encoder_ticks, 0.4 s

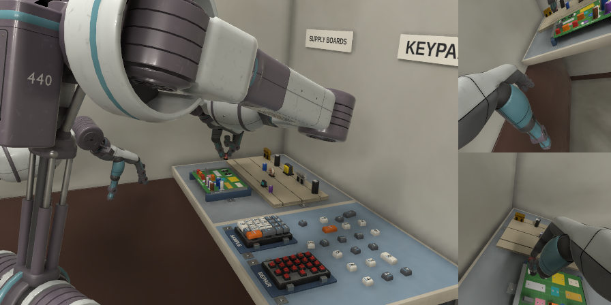R joints 83 16 -89 102 30 -101 129, 672 107 90, 17 18 -97, 75 -67 0, 0, tips 22 44 153, 25 70 155, 9 55 79. L joints -14 36 6 135 20 -64 22, 425 338 -14, 5 2 -100, -100 2 -5, 119, tips 21 14 152, 30 -130 154, 6 -130 154. Torso joints 534. Base. Camera -410 -621 528, 79 52 -32, 56 -83 2
2988,2230,1031,3205,2393,896,3515,0,22,44,153,25,70,155,9,55,79,1892,2463,2116,3580,2281,1315,2297,119,21,14,152,30,-130,154,6,-130,154,534,0,0,2048

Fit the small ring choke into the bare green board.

2950,2227,1005,3295,2374,818,3587,0,22,52,151,25,62,152,9,55,79,1893,2463,2116,3580,2281,1314,2297,119,21,13,152,30,-130,154,6,-130,154,534,0,0,2048
